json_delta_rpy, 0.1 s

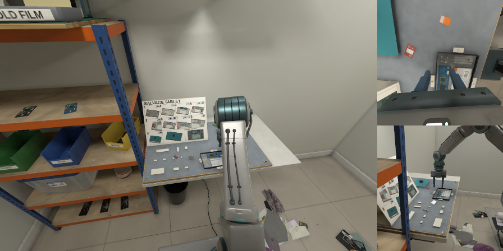R 617 -174 59, 0 0 -100, -99 -16 0, 49. Base. Camera 20 138 733, 78 -12 -61, -16 -99 0

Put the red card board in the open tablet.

{"arm": {"position": {"x": 10.3, "y": -5.2, "z": 0.9}, "rotation": {"roll": 0.3, "pitch": 0.1, "yaw": 7.0}}}
